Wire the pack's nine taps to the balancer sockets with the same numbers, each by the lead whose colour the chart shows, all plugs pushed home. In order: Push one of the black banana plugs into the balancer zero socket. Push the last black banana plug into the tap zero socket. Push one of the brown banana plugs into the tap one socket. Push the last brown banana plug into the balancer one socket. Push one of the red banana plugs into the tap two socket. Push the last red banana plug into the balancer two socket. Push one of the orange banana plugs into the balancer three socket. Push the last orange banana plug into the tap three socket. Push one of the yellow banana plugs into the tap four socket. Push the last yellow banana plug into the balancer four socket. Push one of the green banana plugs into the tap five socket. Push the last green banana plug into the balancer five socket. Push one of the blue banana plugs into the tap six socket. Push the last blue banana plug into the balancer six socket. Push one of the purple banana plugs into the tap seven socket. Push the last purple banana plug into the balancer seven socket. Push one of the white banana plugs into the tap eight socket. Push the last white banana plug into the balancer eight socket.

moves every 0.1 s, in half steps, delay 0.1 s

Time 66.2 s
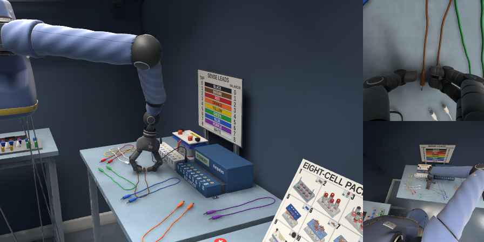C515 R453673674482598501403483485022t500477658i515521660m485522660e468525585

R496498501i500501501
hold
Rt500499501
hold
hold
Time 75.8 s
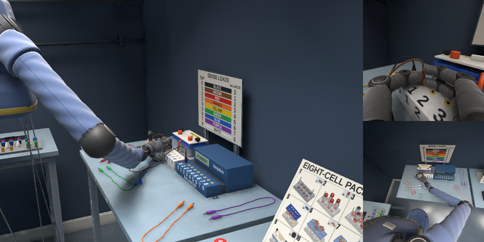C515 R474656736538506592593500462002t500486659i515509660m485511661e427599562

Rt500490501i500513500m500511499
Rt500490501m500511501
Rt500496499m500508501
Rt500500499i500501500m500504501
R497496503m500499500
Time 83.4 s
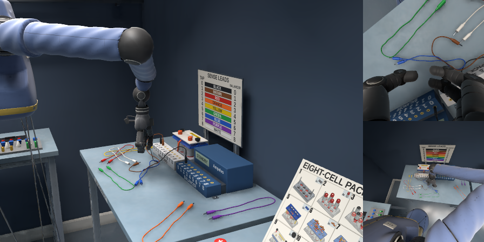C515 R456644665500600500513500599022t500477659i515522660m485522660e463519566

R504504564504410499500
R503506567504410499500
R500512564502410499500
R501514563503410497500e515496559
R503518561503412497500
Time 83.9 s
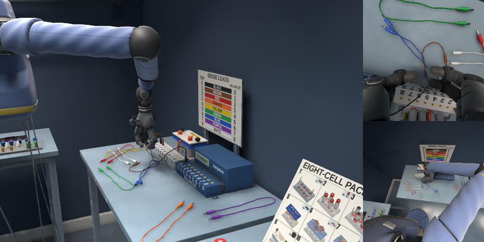C515 R457647684499600502430498571022t500477659i515522660m485522660e469518586

R501520557503414497500
R499526551501420497500
R499532545501426497500e507510549
R499540534501442497500e505512543
R501542525501458497500e503516531
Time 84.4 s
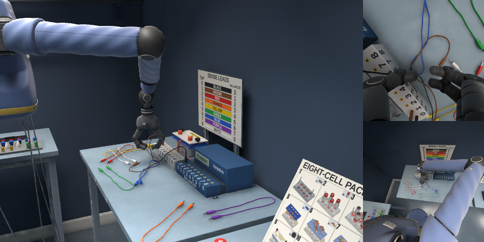C515 R458654698499600503400499506022t500477659i515522660m485522660e471519601

R498528513502478499500
R499506504502492499500
hold
R496496499
R496500499t500503500i500497500m500497500
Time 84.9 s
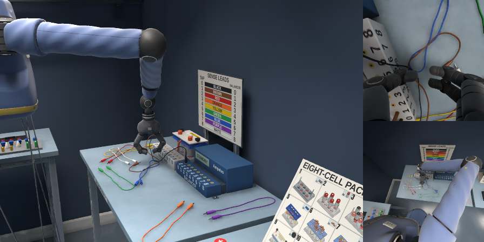C515 R458659700499600503400500492022t500477659i515522660m485522660e471521603

R494512494497502499500t500503498i500498499m500498499
R493524486496502499500t500502500i500498500m500498500
R490536484496500499500t500503498i500497499m500497499
R491540486t500500501i500499501m500499501
R494542494497500499500t500502499i500498499m500498499
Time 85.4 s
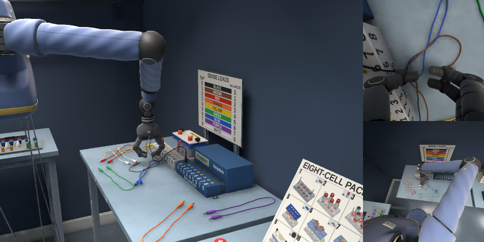C515 R457664697500600501400500492017t500480658i515519659m485519659e471524604

R497538499t500499501i500501501m500501501
R496530501e499518509
R498518501
hold
hold
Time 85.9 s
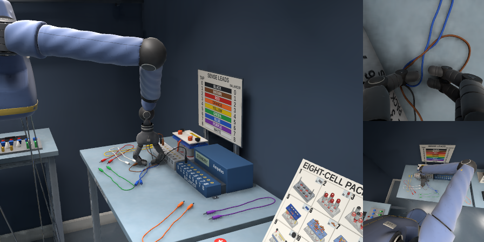C515 R457674696500600500400500492017t500480658i515519660m485519660e470529606

hold
hold
hold
R498500501t500505500i500495500m500495500
R499502498500498500500
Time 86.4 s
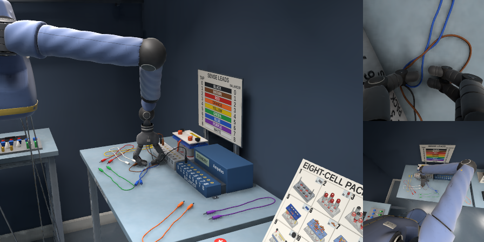C515 R457674696500600500400500492017t500480658i515519660m485519660e470529606

Ri500495500m500495500
Rt500504500i500495500m500495500
Ri500495500m500495500
R498500501t500503500i500495500m500495500
Rt500503500i500496500m500496500
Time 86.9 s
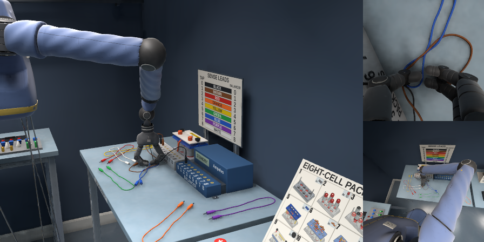C515 R457674696500600500400500491003t500486658i515512660m485512660e470529606

Rt500503501i500496501m500496501
Rt500504501i500496501m500496501
Rt500504500i500495500m500495500
Rt500505500i500495500m500495500
Rt500501499i500499499m500499499
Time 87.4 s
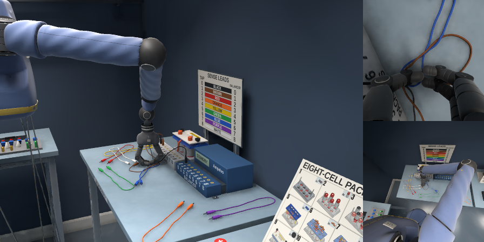C515 R457674696500600500400500491000t500490659i515506661m485506661e470529606

Rt500506496i500495497m500495497
Rt500511492i500490494m500491494
Rt500515490i500487492m500488492
R496498501i500488493m500488493
hold
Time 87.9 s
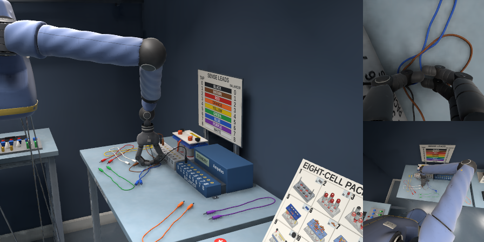C515 R457674696500600500400500491000t500490658i515505660m485505660e470529606

R496496501
R496492501
R495486504
R492478507
R488468513
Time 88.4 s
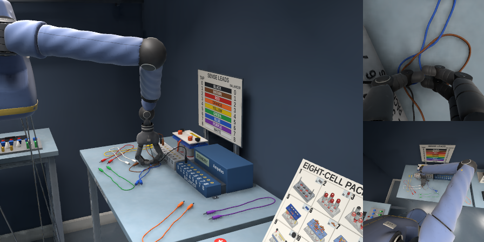C515 R457673696500600500400500491000t500491659i515505660m485505660e470529606

R485462516
R488472513
hold
hold
hold
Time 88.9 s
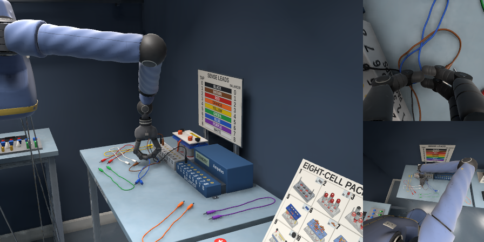C515 R455667699500600500400500491000t500491659i515505660m485505660e471526607

hold
R496478508
R496456512
R497436514e503460503
R496428512e503452503
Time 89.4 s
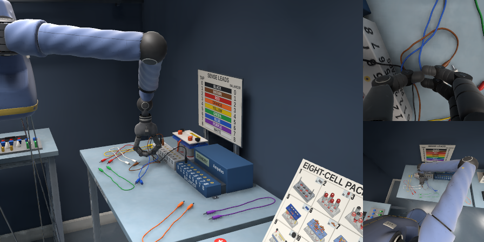C515 R455661700500600500400500491000t500491659i515505660m485505660e471523607

R496422512
R497426510
R498450507
hold
hold
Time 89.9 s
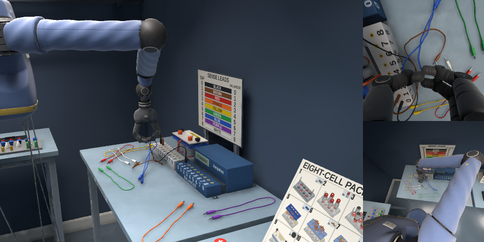C515 R455645702500600501400500491000t500491659i515505660m485505660e472512607

R498498501
R498494501
R496474501
R495454504
R496436506
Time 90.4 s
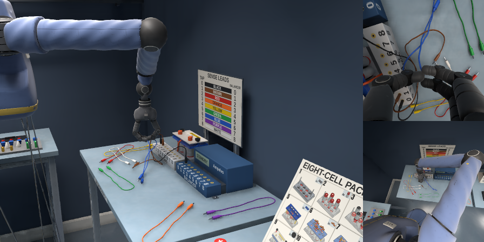C515 R455642702500600501400500491000t500491659i515505660m485505660e472511607

R495428504e498456494
R496418501e497448491
R496412501e495446487
R495408498498500501500
R496404495
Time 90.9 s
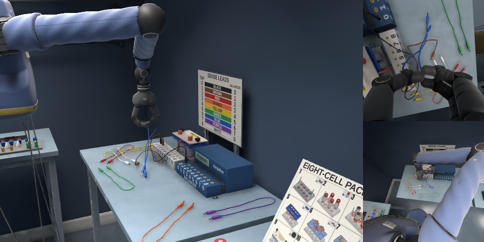C515 R454623703500600501400501491000t500491659i515505660m485505660e471499604

R499404490
R498406488e489442474
R496406484
R496406482
R496410476e478424468
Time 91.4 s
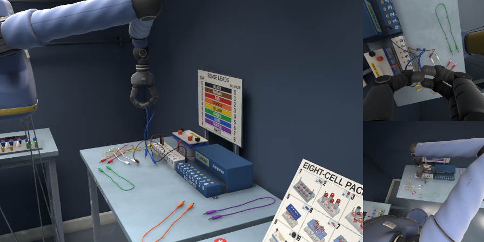C515 R454598699500600501400501491000t500491659i515505660m485505660e468484598

R497414473e468396471
R496420472e460386472
R494428470e458398471
R494438470e465430468
R495450474e477464466
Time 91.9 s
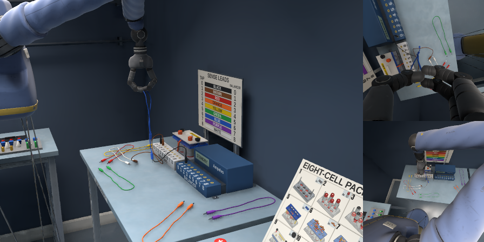C515 R454578692501600500400501491000t500491659i515505660m485505660e460459590

R496472484
R498490494
hold
hold
hold
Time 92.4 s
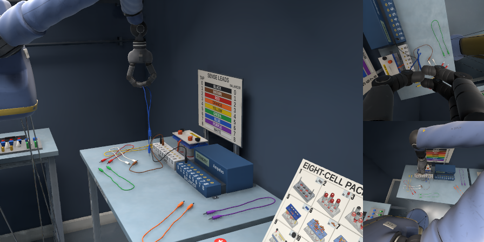C515 R453573689500600500400500491000t500491659i515505660m485505660e456454586

hold
R496496499
R496496499
hold
hold
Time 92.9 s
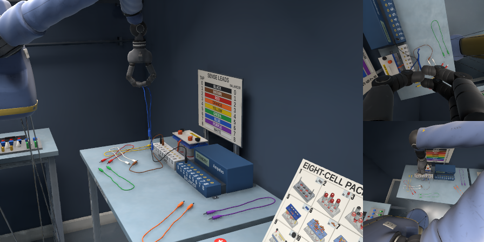C515 R453573688500600500400500491000t500491659i515505660m485505660e456454586

hold
hold
hold
hold
hold
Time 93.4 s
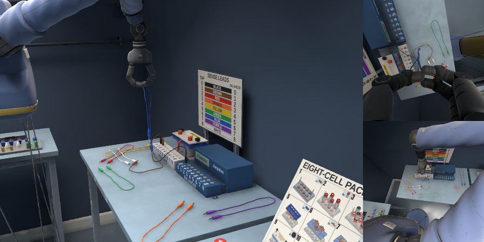C515 R453573688500600500400500491000t500491659i515505660m485505660e456453586

hold
hold
hold
hold
hold
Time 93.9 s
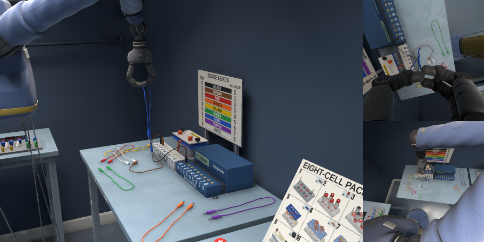C515 R453573688500600500400500491000t500491659i515505660m485505660e456453586

hold
hold
hold
hold
hold
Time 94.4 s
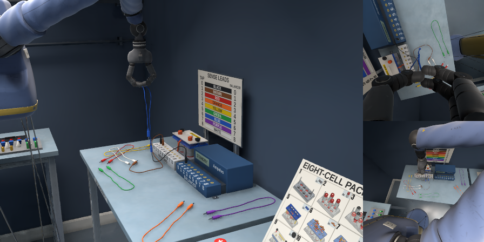C515 R453573688500600500400500491000t500491659i515505660m485505660e456453586

hold
hold
hold
hold
hold
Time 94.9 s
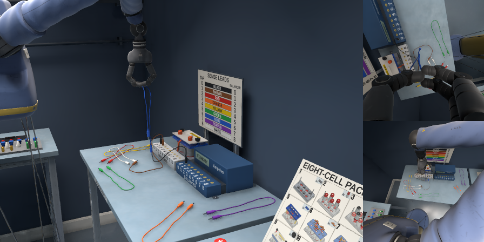C515 R453573688500600500400500491000t500491659i515505660m485505660e456453586

hold
hold
hold
hold
hold
hold
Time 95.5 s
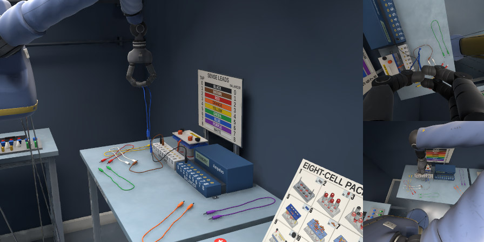C515 R453573688500600500400500491000t500491659i515505660m485505660e456453586

R502494482500518500500
R509492461500536500500
R512492451500550500500
R511494454499556498500e492514448
R510496458499564498500e490512455
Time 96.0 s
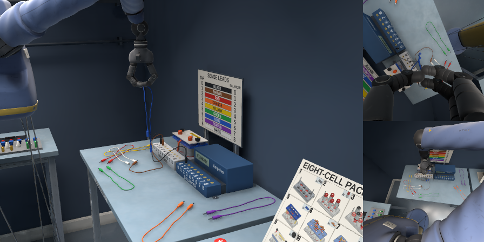C515 R456572681500600501402500519000t500491659i515505660m485505660e455456578

R509498461498568501500e485496459
R509500461498572501500e480486462
R510500462497572499500e484494461
R509504461499574498500e490518455
R510510456500574500500e491526450
